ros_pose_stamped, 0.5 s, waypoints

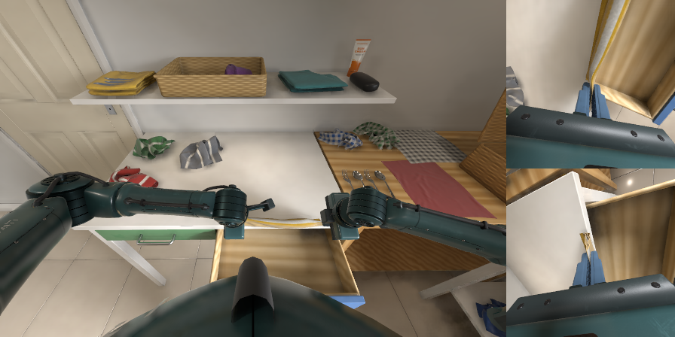R 399 -222 917, 39 0 -92, -92 -1 -39, 3. L 401 46 919, 40 1 -92, -92 -1 -40, 6. Base. Head 0 43. Camera 112 0 1404, 73 0 -68, 0 -100 0
right_pose: {position: {x: 0.3995, y: -0.2224, z: 0.9170}, orientation: {x: -0.695, y: 0.691, z: -0.140, w: 0.139}}
right_gripper: {position: 0.0034}
left_pose: {position: {x: 0.4008, y: 0.0462, z: 0.9192}, orientation: {x: -0.697, y: 0.688, z: -0.141, w: 0.145}}
left_gripper: {position: 0.0062}
base: {forward: 0.0000, left: 0.0000, turn_left: 0.000}
head: {pan: 0.000, tilt: 0.750}

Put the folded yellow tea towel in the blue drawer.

right_pose: {position: {x: 0.3884, y: -0.2222, z: 0.9104}, orientation: {x: -0.707, y: 0.703, z: -0.051, w: 0.051}}
right_gripper: {position: 0.0000}
left_pose: {position: {x: 0.3894, y: 0.0465, z: 0.9128}, orientation: {x: -0.712, y: 0.698, z: -0.055, w: 0.060}}
left_gripper: {position: 0.0073}
base: {forward: 0.0002, left: 0.0000, turn_left: 0.000}
head: {pan: 0.002, tilt: 0.748}
